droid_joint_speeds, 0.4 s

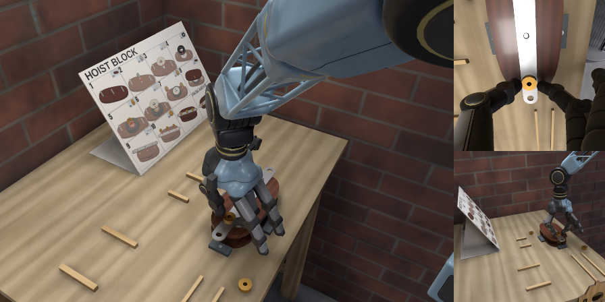R joints -72 54 -56 120 67 46 144, 549 263 77, 1 0 -100, -99 -16 -1, 25, tips 0 -25 175, 30 108 170, 0 23 178, -30 107 169. Torso joints 620. Camera 160 645 688, 56 -54 -63, -68 -73 2

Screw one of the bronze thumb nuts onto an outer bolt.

[0.15, -0.22, 0.22, 0.01, -0.27, -0.19, -1.52, 0.74, 0.000, -0.021, 0.001, 0.000, 0.031, -0.022, 0.000, 0.015, 0.000, 0.000, 0.030, -0.020, -0.002]
